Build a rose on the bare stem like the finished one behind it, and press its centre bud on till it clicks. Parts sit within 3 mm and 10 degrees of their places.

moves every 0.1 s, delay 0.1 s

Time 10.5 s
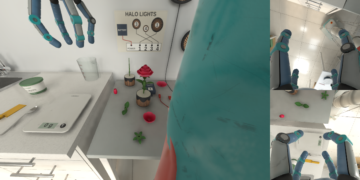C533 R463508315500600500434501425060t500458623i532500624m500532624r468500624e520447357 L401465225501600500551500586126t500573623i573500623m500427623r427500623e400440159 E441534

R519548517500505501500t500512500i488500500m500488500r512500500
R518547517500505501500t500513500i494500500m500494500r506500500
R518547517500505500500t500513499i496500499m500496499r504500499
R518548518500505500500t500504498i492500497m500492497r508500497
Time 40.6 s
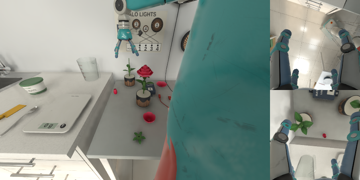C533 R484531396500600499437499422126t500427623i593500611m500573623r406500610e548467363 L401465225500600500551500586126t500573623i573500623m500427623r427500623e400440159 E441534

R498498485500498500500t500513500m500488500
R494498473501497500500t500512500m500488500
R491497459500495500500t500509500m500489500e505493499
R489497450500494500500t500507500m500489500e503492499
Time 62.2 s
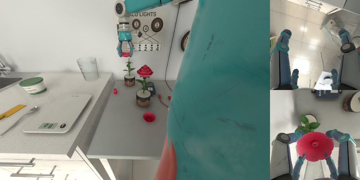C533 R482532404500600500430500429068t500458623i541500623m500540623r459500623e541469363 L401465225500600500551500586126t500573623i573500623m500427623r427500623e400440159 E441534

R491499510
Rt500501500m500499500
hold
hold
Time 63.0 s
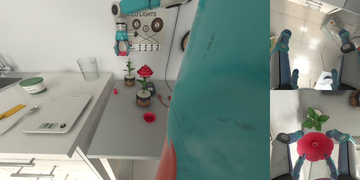C533 R480533410500600500430501429068t500458623i540500623m500540624r460500623e536471363 L401465225501600500551500586126t500573623i573500623m500427623r427500623e400440159 E441534

R521501500
R517502500
R510503500i499500500
R504505499
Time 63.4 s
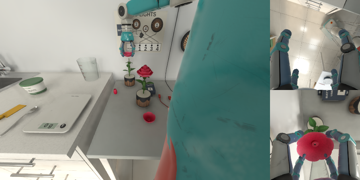C533 R488534410500600500429501429068t500458623i540500623m500540624r460500623e542470363 L401465225501600500551500586126t500573623i573500623m500427623r427500623e400440159 E441534

R500506499
R500507499
R501509500r501500500
R501511500
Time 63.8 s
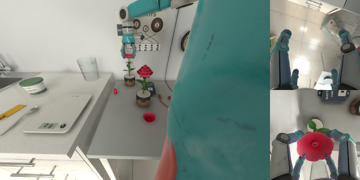C533 R488537410500600500430500429068t500458623i541500623m500540624r460500623e542472363 L401465225501600500551500586126t500573623i573500623m500427623r427500623e400440159 E441534

R501512500t500501500
R501511499
R501506499
hold
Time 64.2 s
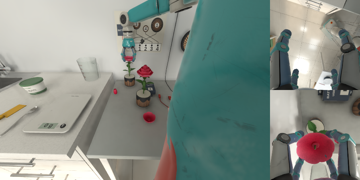C533 R488543410500600500430500429067t500459623i540500623m500540624r460500623e541474363 L401465225500600500551500586126t500573623i573500623m500427623r427500623e400440159 E441534

hold
hold
Rt500498500i503500500m500503500r497500500
Rt500493500i508500500m500508500r492500500
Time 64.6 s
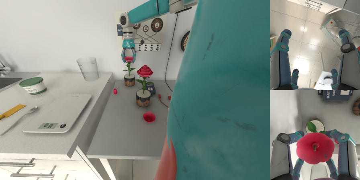C533 R488543410500600500430500429067t500459623i540500623m500540624r460500623e541475363 L401465225500600500551500586126t500573623i573500623m500427623r427500623e400440159 E441534

Rt500490500i511500500m500511500r489500500
Rt500491500i510500500m500510500r490500500
hold
hold
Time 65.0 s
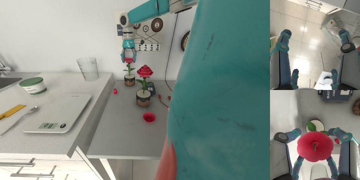C533 R488543410500600500430500429085t500450623i549500624m500549624r451500624e541475363 L401465225500600500551500586126t500573623i573500623m500427623r427500623e400440159 E441534

hold
R501497500
R501488500
R500478498
R496471487
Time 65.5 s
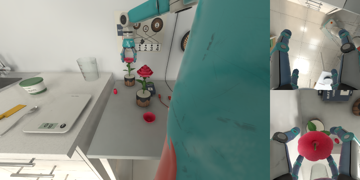C533 R488540410500600500430500429090t500448623i552500623m500552624r448500623e542472363 L401465225501600500551500586126t500573623i573500623m500427623r427500623e400440159 E441534

R493469474e514479499
R489479461500500501500e515480499
R487490451e513488499
R485496446
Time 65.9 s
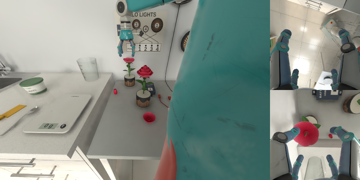C533 R485531400500600501430500429090t500448623i552500623m500552624r448500623e547466363 L401465225500600500551500586126t500573623i573500623m500427623r427500623e400441159 E441534

R484496447
R485497447
R486498446499500500500
R489501445
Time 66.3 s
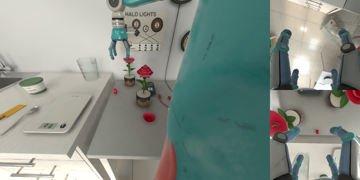C533 R478530374500600501430501429090t500448623i552500623m500552624r448500623e548464363 L401465225501600500551500586126t500573623i573500623m500427623r427500623e400440159 E441534

R494506446
R502513448
R509520451e498505500
R516526455
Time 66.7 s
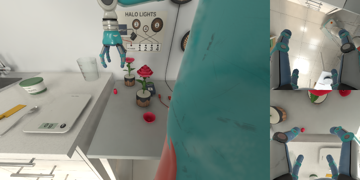C533 R476533354500600501430501429090t500448623i552500623m500552624r448500623e547466363 L401465225501600500551500586126t500573623i573500623m500427623r427500623e400440159 E441534

R520529458
R522531460499501500500
R523532461
R525532464
